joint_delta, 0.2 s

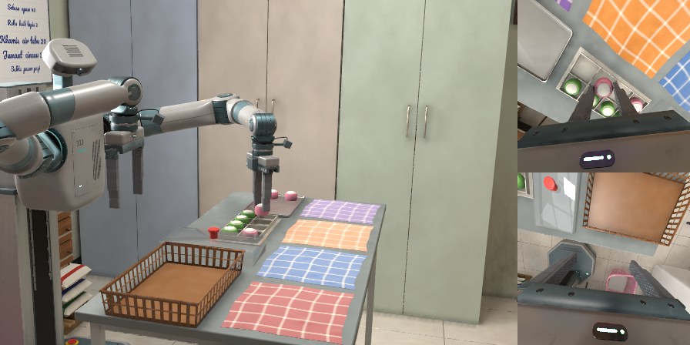R joints 131 66 -103 130 -62 98 -116, 403 -333 201, 0 0 -100, 0 -100 0, 128. L joints 102 26 -99 88 -80 87 -77, 656 113 76, 0 0 -100, 66 -75 0, 44. Torso joints 558. Base. Camera 1005 -1646 569, -20 96 -21, 98 20 2

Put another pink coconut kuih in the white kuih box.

L495456505488500495532498
